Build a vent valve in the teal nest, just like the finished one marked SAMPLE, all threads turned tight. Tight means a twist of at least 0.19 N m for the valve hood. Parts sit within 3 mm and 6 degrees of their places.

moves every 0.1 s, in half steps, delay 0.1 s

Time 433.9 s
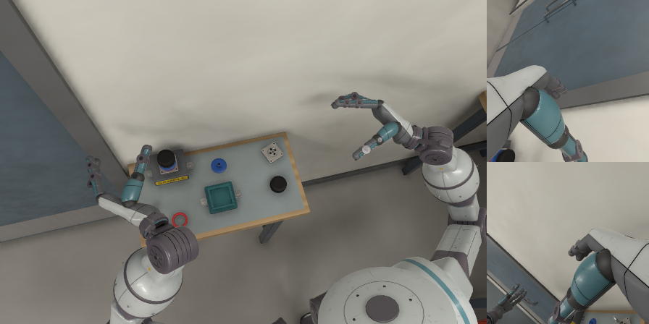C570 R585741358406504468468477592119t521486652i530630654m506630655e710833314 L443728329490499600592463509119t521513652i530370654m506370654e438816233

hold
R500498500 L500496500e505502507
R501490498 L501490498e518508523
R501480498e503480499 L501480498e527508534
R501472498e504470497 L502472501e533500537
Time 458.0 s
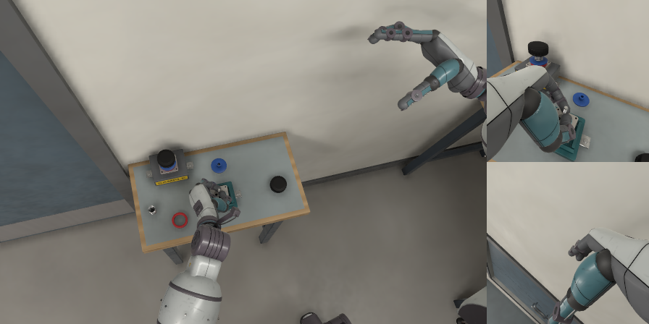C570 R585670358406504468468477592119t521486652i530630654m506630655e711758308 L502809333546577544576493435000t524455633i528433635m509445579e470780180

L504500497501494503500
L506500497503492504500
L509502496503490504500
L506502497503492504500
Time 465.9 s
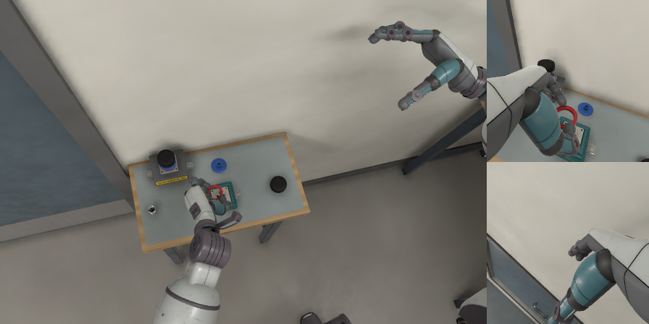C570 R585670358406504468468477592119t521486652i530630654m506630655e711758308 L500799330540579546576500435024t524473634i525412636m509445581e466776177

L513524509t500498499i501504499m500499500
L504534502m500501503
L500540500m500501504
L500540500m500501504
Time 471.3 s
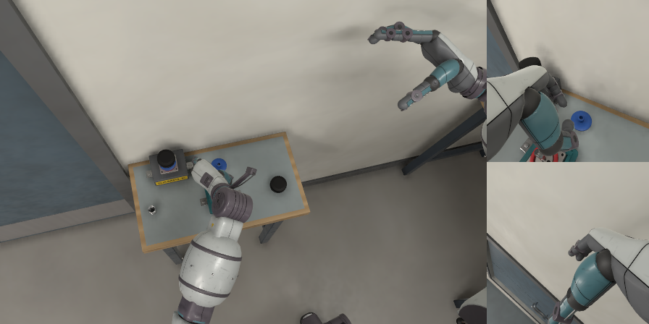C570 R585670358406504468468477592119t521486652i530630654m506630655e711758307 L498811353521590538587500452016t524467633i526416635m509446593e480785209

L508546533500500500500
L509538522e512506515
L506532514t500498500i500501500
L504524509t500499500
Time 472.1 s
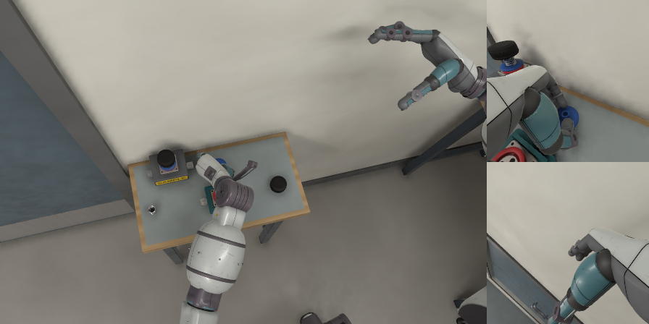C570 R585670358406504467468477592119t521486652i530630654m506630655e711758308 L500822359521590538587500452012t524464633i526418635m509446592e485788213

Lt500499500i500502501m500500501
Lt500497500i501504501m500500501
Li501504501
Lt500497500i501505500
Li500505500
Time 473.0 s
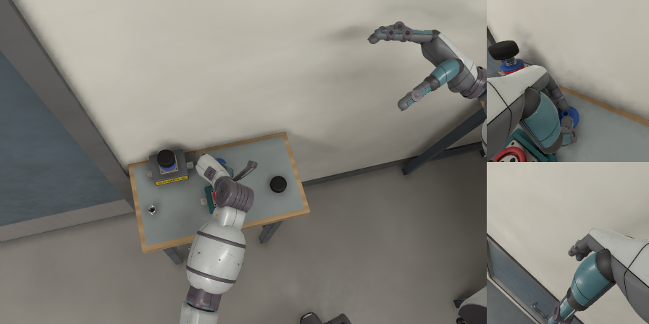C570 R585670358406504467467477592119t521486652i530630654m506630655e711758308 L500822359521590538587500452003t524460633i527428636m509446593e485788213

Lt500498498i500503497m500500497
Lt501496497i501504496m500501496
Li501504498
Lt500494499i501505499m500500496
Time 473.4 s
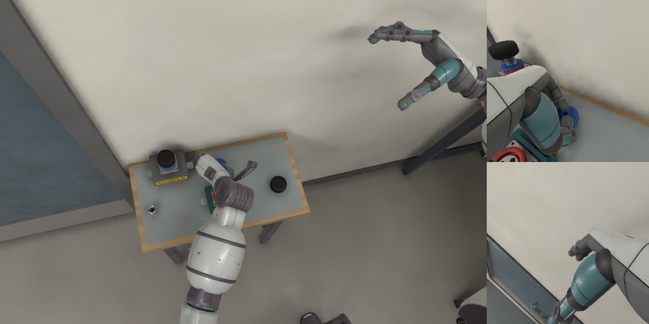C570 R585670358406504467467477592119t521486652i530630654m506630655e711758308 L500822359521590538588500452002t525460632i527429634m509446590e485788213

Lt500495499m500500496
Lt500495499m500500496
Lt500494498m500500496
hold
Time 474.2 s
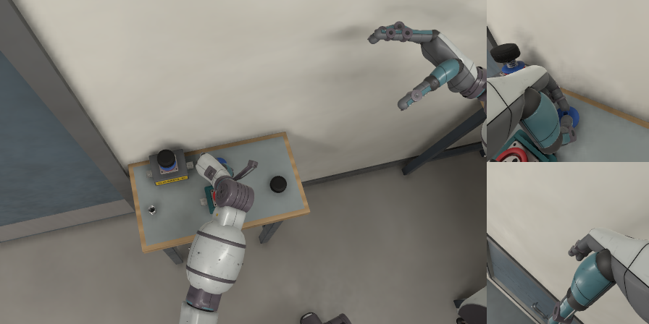C570 R585670358406504467467477592119t521486652i530630654m506630655e711758308 L500820359521590538587500451001t524459633i527429636m509446581e485787213

L500440470500522500500e452470475
L501440460500528500500m500499499e441462462
L500446453498532499500
L503456447499536497500
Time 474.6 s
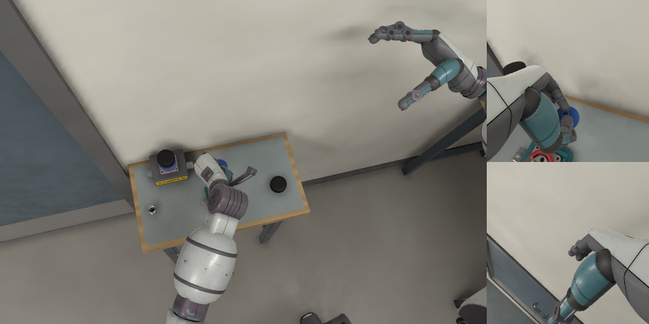C570 R585670358406504467468477592119t521486652i530630654m506630655e711758308 L501807352527590534578501437002t525459633i527429636m509445579e476782208

L504460441499536497500
L503466434501532498500
L503480438501524498500
L504498445499516497500
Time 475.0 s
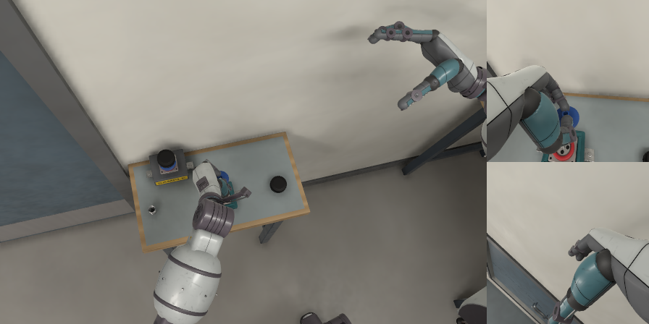C570 R585670358406504467467477592119t521486652i530630654m506630655e711758307 L502799337534590527560501420002t525459633i527429636m509444579e463772193

L503510463
L500514482
L500512496
L500506500
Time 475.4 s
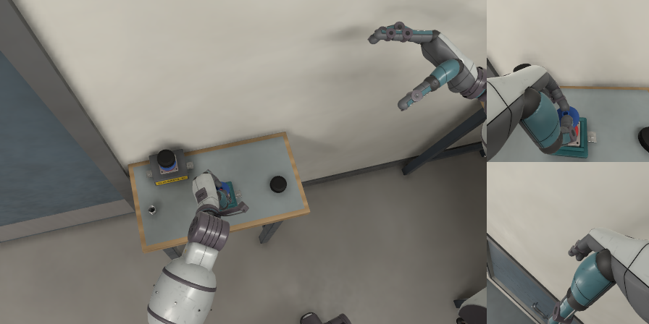C570 R585670358406504468468477592119t521486652i530630654m506630655e711758307 L502801332536590525557500418002t525459633i527429636m509444579e461771188

L500502500500502500500
hold
hold
L501500498499500502500
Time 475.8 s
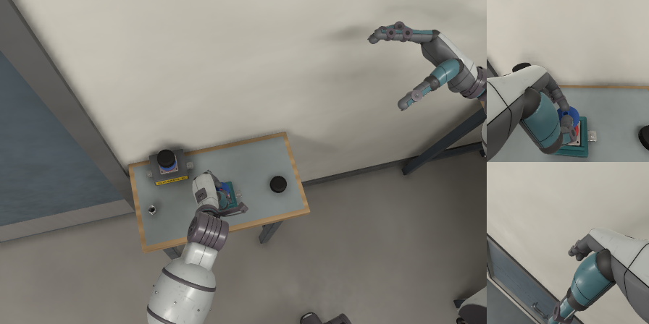C570 R585670358406504467467477592119t521486652i530630654m506630655e711758308 L502802332536590525557500418002t525459633i527429636m509444579e461771188

L502502496498500504500
L502504496
L499508497
L498512499
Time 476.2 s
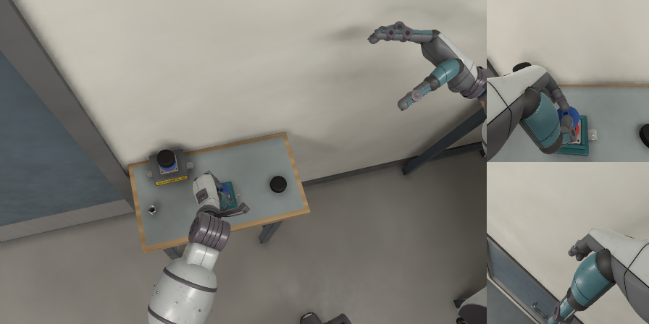C570 R585670358406504467468477592119t521486652i530630654m506630655e711758308 L502802332535591524557500417002t525459633i527429636m509444579e461771188

L500512500e499500497
L500512500e498500499
L500510500e501500498
L500510500e504502497
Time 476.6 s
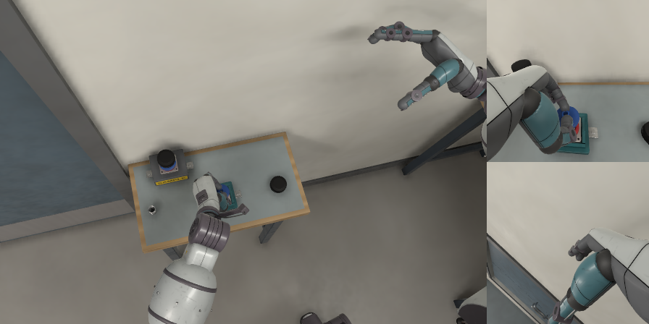C570 R585670358406504468468477592119t521486652i530630654m506630655e711758308 L502805331535591524556500417002t525459633i527429636m509444579e461771187

L500508500e504502497
L500514500e502504496
L500512500
L500510500
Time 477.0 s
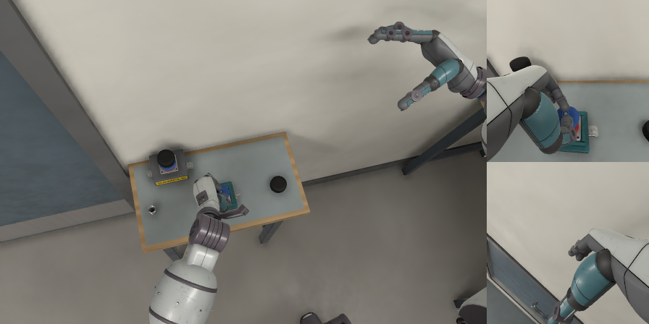C570 R585670358406504467467477592119t521486652i530630654m506630655e711758307 L502807332535590524556500417002t525459633i527429636m509444579e462772187

L500510500
L500512500
L500512500
L500512500
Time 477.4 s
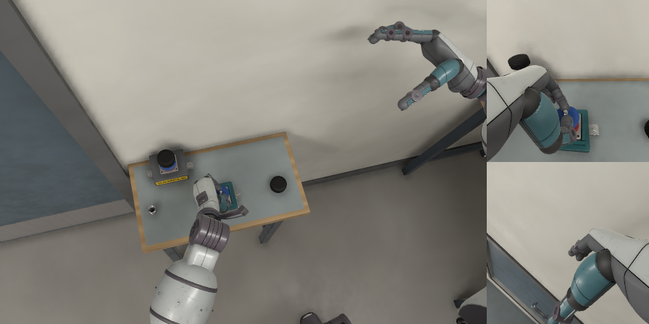C570 R585670358406504467468477592119t521486652i530630654m506630655e711758308 L502810332535591524557500418002t525459633i527429636m509444579e462773187

L500510500
L500510500
L500512500
L500512500
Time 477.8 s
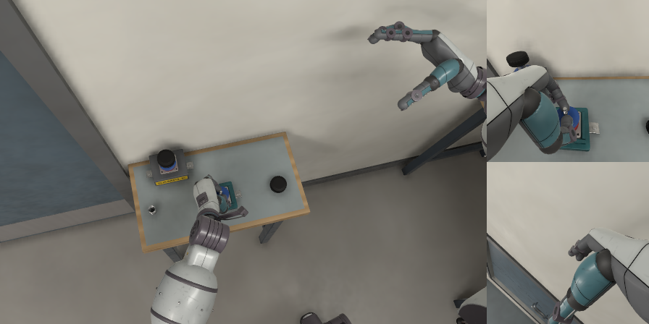C570 R585670358406504467468477592119t521486652i530630654m506630655e711758308 L502812332535590524557500417002t525459633i527429636m509444579e463773186

L500510500
L500508500
L500508500
hold
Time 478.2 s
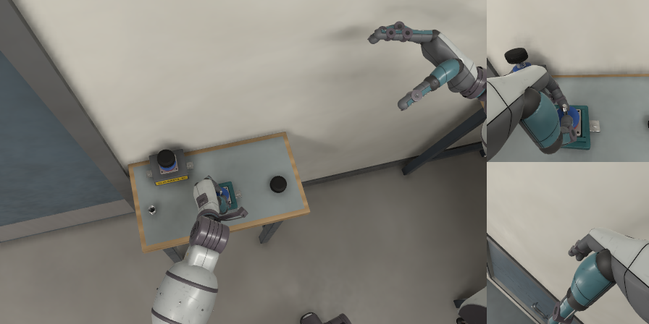C570 R585670358406504468468477592119t521486652i530630654m506630655e711758307 L502814332535591524557500418002t525459633i527429636m509444579e464774186

L500502500
hold
hold
L500498500t501496499i501504498
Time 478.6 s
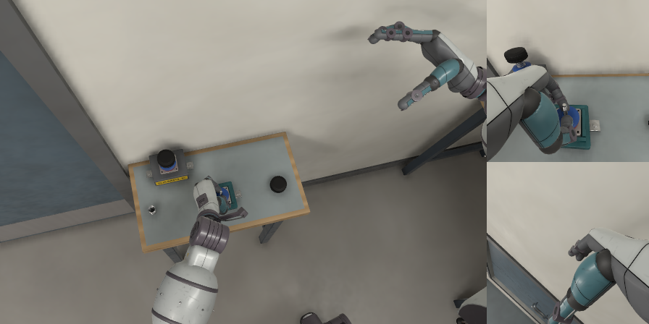C570 R585670358406504467468477592119t521486652i530630654m506630655e711758307 L502814332535590524557500418002t525459633i527429636m509444579e464774186

Lt500499500i500501500
L500498500t500501500i500499500
hold
Lt500501499i500499499
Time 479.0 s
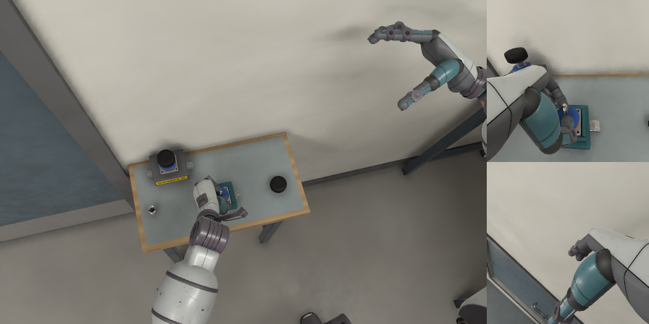C570 R585670358406504467467477592119t521486652i530630654m506630655e711758307 L502814332535591524557500418004t525460633i527428636m509444579e464774186

Lt500501500
Lt500504500i499497500
Lt500507501i499491500m500501505
Lt500505500i499492500m500502509
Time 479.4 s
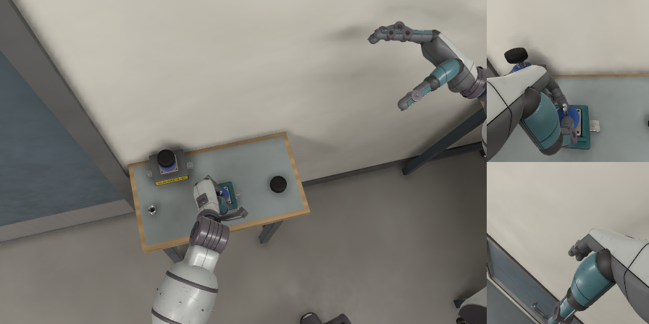C570 R585670358406504467468477592119t521486652i530630654m506630655e711758308 L502814332535591524557500418007t524463633i527426635m509444579e464774186

Lt500502500m500502509
L496498498m500500508
L487492491t500504500i499496500m500499505
L471486483502498501500t500506501i499494500m500499504
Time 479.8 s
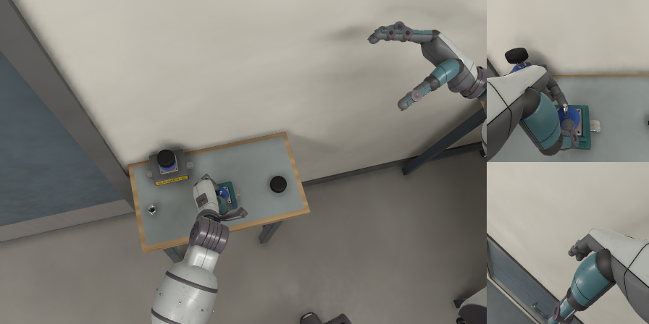C570 R585670358406504467468477592119t521486652i530630654m506630655e711758307 L502814331535591524557500418013t524466633i526418635m509446590e464774186

L448486471503492499500t500505500
L431488460505484496500e478472443
L418488453508476493500
L415488451511472492500
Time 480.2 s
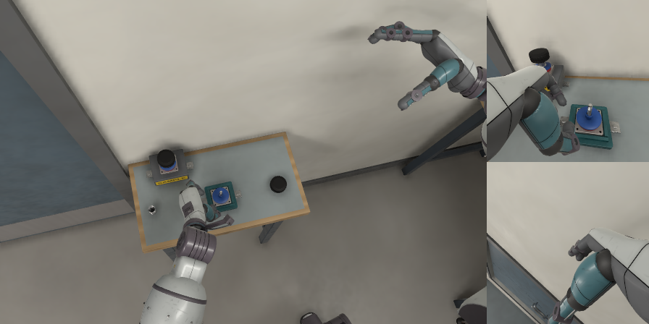C570 R585670358406504467468477592119t521486652i530630654m506630655e711758307 L490811325534589529563501422022t524471633i525413635m509446593e460770178

L417494452509470491500
L420494454509468491500
L421496457511466492500e507492438
L420496454511466492500
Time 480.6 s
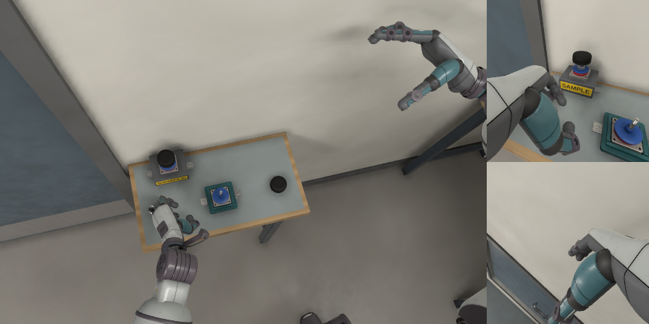C570 R585670358406504468468477592119t521486652i530630654m506630655e711758307 L472809316532584543579502439022t524471633i525413635m509445593e459767162

L416496454511468492500
L418496455508472493500
L428496460506480497500
L444496469504488497500
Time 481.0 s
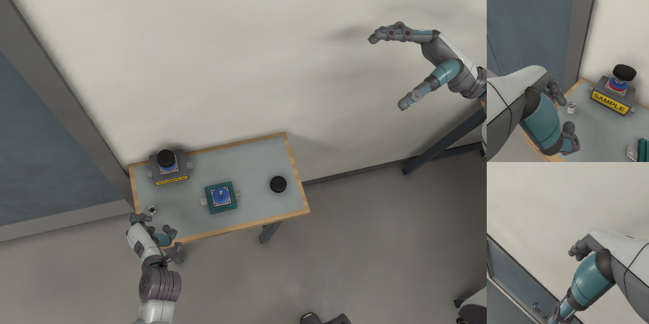C570 R585670358406504467468477592119t521486652i530630654m506630655e711758308 L453807306525579556591501458022t524471633i525413635m509445593e461764148

L465498482e492480480
L479498489500498500500e491484491
Le496492495
hold
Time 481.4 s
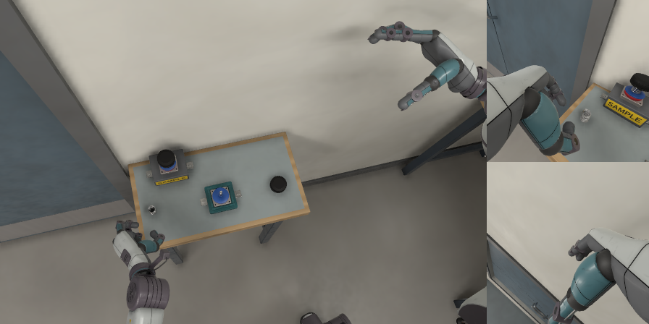C570 R585670358406504468468477592119t521486652i530630654m506630655e711758308 L448807303525578557592500460022t524471633i525413635m509445593e460760146

hold
hold
L498506512
L496512529
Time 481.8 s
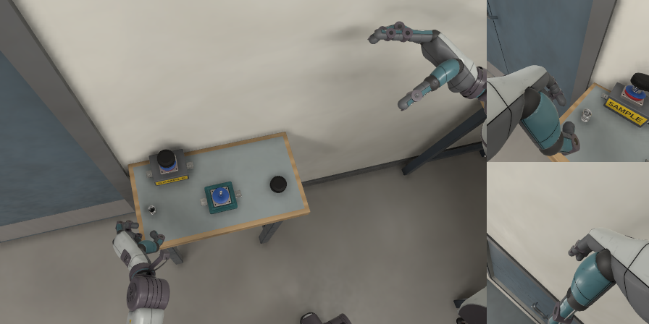C570 R585670358406504467467477592119t521486652i530630654m506630655e711758308 L448807303524578557592500461022t524471633i525413635m509445593e460760145

L498524551
L501534564
L505538559
L508536545
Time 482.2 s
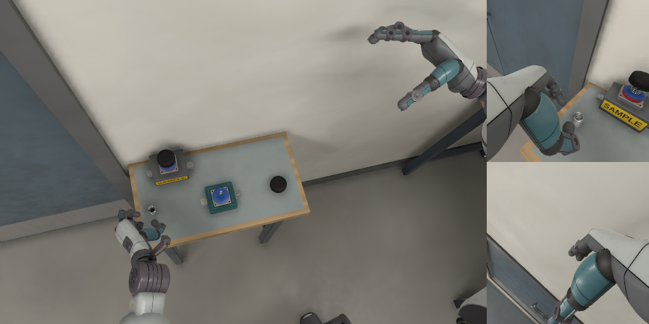C570 R585670358406504468468477592119t521486652i530630654m506630655e711758308 L447813314525578557592500460022t524471633i525413635m509445593e462767155

L508534531e515526532
L509530522t500498500i500502500
L504524513t500499500
L504516509t500497499i501504499m500500498
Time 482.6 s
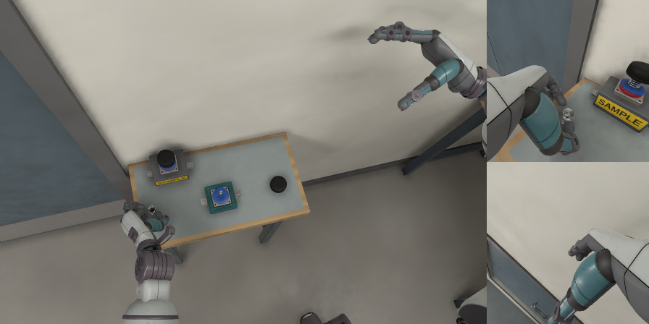C570 R585670358406504468468477592119t521486652i530630654m506630655e711758308 L449820320525578557592500460020t524470633i525414635m509445593e466774163

L503510504t500498500i500501500m500500501
Li500502500m500501500
Li500499500m500500501
Li500502500
Lt500497500i501505500
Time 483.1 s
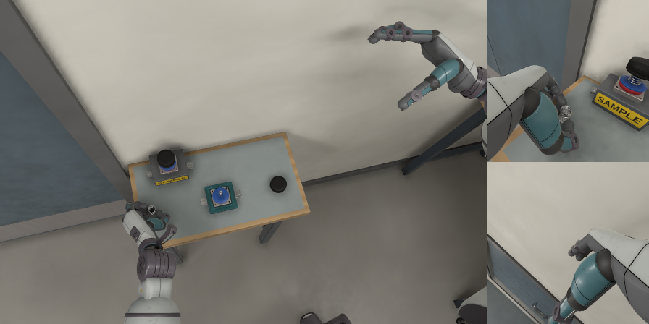C570 R585670358406504467468477592119t521486652i530630654m506630655e711758308 L449821321524578557592500461017t525468633i525416635m509446593e467775164

Lt500496500
Lt500496500i501505500
Lt499497500i500505500
Li500505500
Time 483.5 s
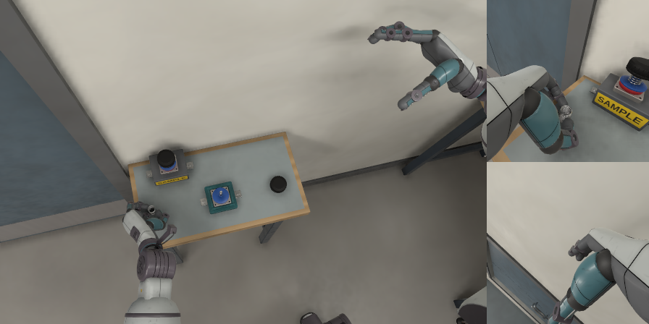C570 R585670358406504467468477592119t521486652i530630654m506630655e711758308 L449821321524578557592500461011t525465633i526421635m509446593e467775164

Lt500502500i499500500
Lt500500499i500501499m500500499
Lt501497498i501503498m500500496
Lt501495498i501505498
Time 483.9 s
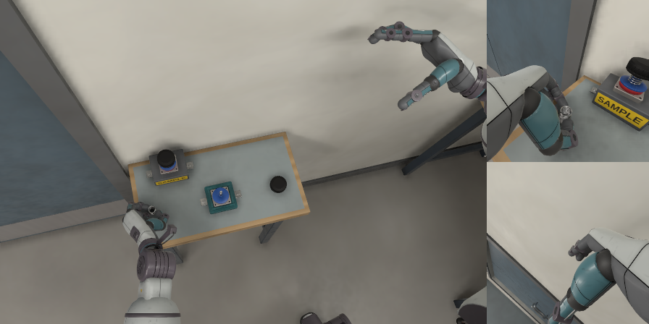C570 R585670358406504467468477592119t521486652i530630654m506630655e711758308 L449821321524578557592500461010t524465633i526423635m509446592e467775164

Lm500500496
Lt500495499i501505498m500500496
Lm500500496
Lm500500496
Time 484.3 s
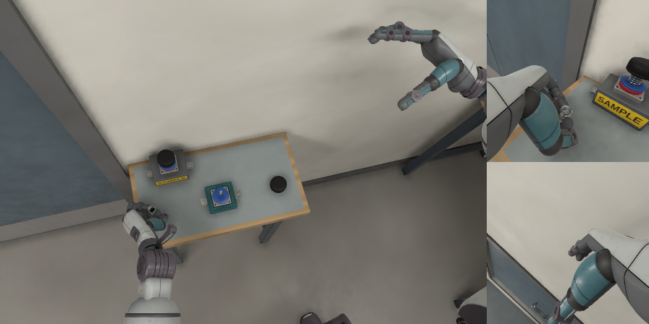C570 R585670358406504467467477592119t521486652i530630654m506630655e711758308 L449821321524578557592500461008t524464633i527424635m509445587e467775164

Li500506498m500500496
L502498501
L510486503m500500496
L524474506
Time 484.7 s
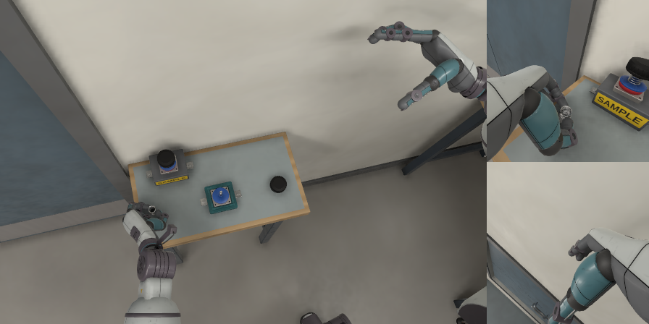C570 R585670358406504467467477592119t521486652i530630654m506630655e711758308 L450821321524578557592500461008t524464633i527425635m509445582e467775164

L548462511500506500500
L573456515500512500500t501495498i501505498m500499498e492494511
L588452521500518500500
L594456522498524499500
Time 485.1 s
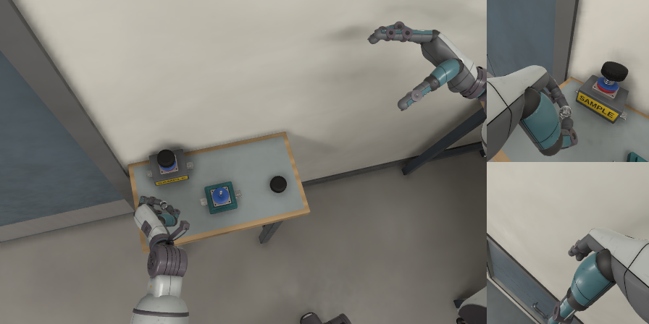C570 R585670358406504467467477592119t521486652i530630654m506630655e711758308 L464811324528578555589501454008t524463633i527425635m509445579e466775166

L599458522498526499500
L599460522500526500500
L602464524500526500500e493498535
L600468525500522500500e498502539
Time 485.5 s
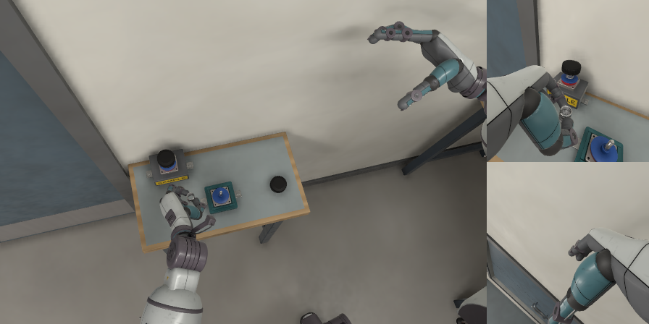C570 R585670358406504467467477592119t521486652i530630654m506630655e711758308 L483804328536579550580501440009t524463633i527425635m509444578e465775170

L588474521501516498500
L573486515
L549502510
L524518506500502500500
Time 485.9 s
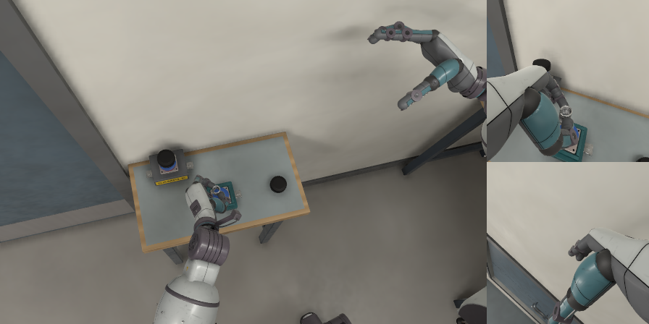C570 R585670358406504467467477592119t521486652i530630654m506630655e711758308 L501799332541579546574500433009t525463633i527425635m509444578e467777178

L508532502
L500536500
L500532500
L500524500
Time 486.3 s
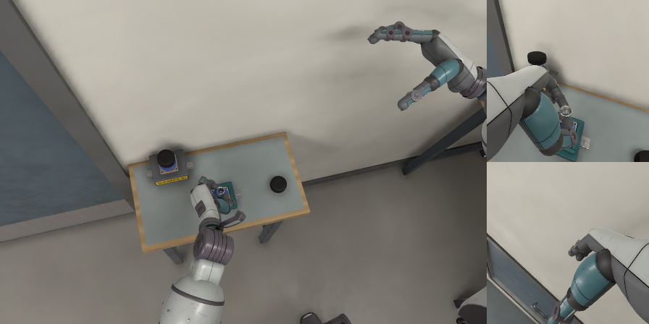C570 R585670358406504468467477592119t521486652i530630654m506630655e711758308 L502806332541579546574500432009t525463633i527425635m509444578e470780178

hold
hold
hold
L500500500
hold
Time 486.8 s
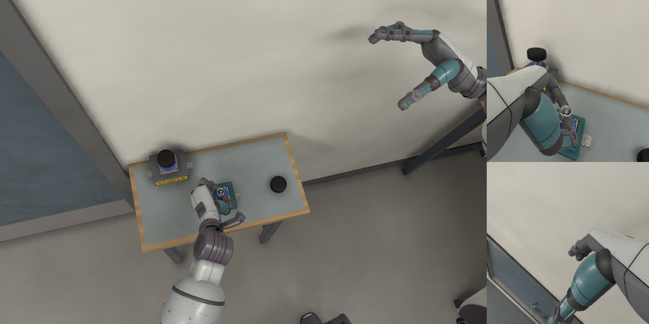C570 R585670358406504467468477592119t521486652i530630654m506630655e711758308 L502808332542579546574500432009t525463633i527425635m509444578e471781178

L502502501501500498500
L502504501504500497500
L502508501
L500510500
L500510500e497498501
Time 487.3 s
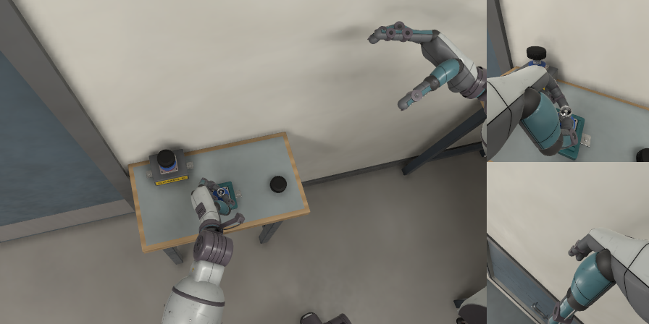C570 R585670358406504467467477592119t521486652i530630654m506630655e711758308 L503809332542577547574501432009t525463633i527425635m509444578e472782177

L500510500
L500510500
L500510500
L498510499
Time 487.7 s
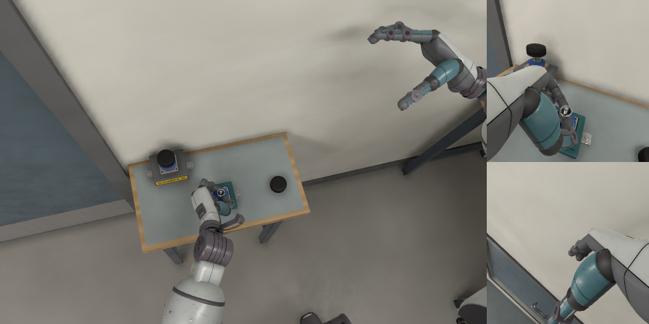C570 R585670358406504468468477592119t521486652i530630654m506630655e711758308 L503811332542577547574501432008t525463633i527425635m509444578e472782177

L500508500
L500504500
hold
hold
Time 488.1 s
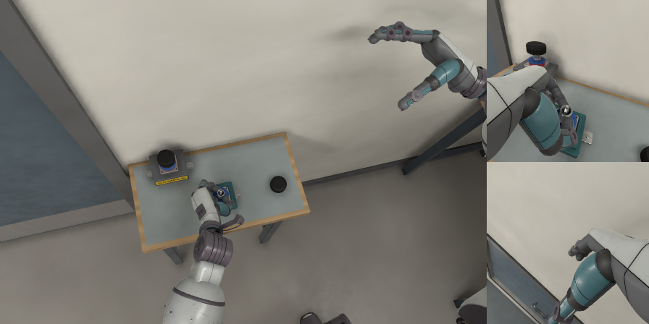C570 R585670358406504467468477592119t521486652i530630654m506630655e711758308 L503813332542577547574501432008t525463633i527425635m509444578e472782176

L500500500t500498499i500503499
L500498500t499500500i500501500
Lt500501500i500499500
hold
Lt500501500i500499500
Lt500502500i500499500
Lt500506501i499495499m500500501
